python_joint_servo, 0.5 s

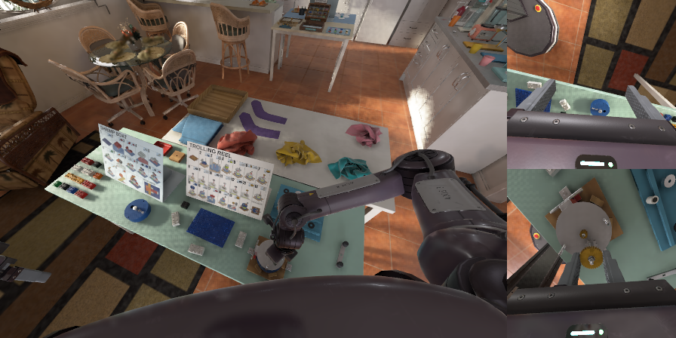R joints 66 39 -113 119 -64 -34 -46, 266 -125 156, 0 0 -100, 53 -85 1, 34. L joints 56 112 -68 112 -76 7 74, 277 534 356, 0 0 -100, 34 94 0, 110. Torso joints 928. Base. Camera 128 -9 851, 60 -9 -79, -15 -99 0
right.servo_j([1.156, 0.674, -1.968, 2.071, -1.120, -0.598, -0.806])
right.gripper.move(0.034)
left.servo_j([0.972, 1.953, -1.191, 1.955, -1.319, 0.127, 1.286])
left.gripper.move(0.110)
torso.move(0.928)
base.move(0.000, 0.000, 0.000)

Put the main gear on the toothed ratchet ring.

right.servo_j([1.075, 0.644, -2.010, 1.938, -0.978, -0.628, -0.940])
right.gripper.move(0.031)
